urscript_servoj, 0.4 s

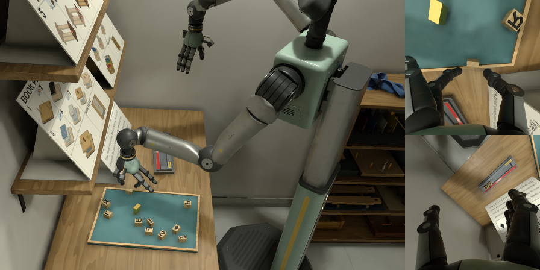R joints 128 3 -118 85 -68 40 79, 545 2 426, 0 0 -100, 0 100 0, 126, tips 0 -75 145, 23 74 147, 0 74 147, -23 74 147. L joints 21 17 4 74 67 -107 126, 518 461 66, 0 -1 -100, 93 38 0, 39, tips 0 30 145, 23 -101 131, 0 -27 146, -23 -102 129. Torso joints 839. Base. Camera -262 1307 1205, 38 -70 -61, -84 -54 9
servoj([2.2391, 0.0606, -2.0679, 1.4773, -1.1919, 0.7025, 1.3836]) # right
rq_move(0) # right
set_thumb([0.000, -0.075, 0.145]) # right
set_index([0.023, 0.074, 0.147]) # right
set_middle([0.000, 0.074, 0.147]) # right
set_ring([-0.023, 0.074, 0.147]) # right
servoj([0.3692, 0.3010, 0.0676, 1.2879, 1.1689, -1.8608, 2.1995]) # left
rq_move(175) # left
set_thumb([0.000, 0.030, 0.145]) # left
set_index([0.023, -0.101, 0.131]) # left
set_middle([0.000, -0.027, 0.146]) # left
set_ring([-0.023, -0.102, 0.129]) # left
set_torso([0.839])
set_base([0.000, 0.000, 0.0000])

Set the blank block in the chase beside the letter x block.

servoj([0.3924, 0.2222, 0.1798, 1.2113, 1.1458, -1.7286, 2.1259]) # left
rq_move(194) # left
set_thumb([0.000, 0.025, 0.145]) # left
set_index([0.023, -0.103, 0.128]) # left
set_middle([0.000, -0.022, 0.146]) # left
